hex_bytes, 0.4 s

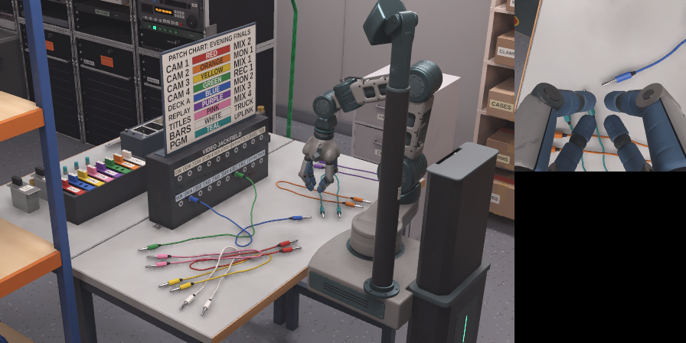R 181 1037 2095, -9 100 2, -50 -7 86, 21, tips 0 -20 157, 20 0 157, 0 20 157, -20 0 157. Base. Camera 2016, 0 43 90, 100 0 0

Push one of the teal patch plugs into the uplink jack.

71490D7C08158EF1F6DD7800800800800800800800800800800800800800800800
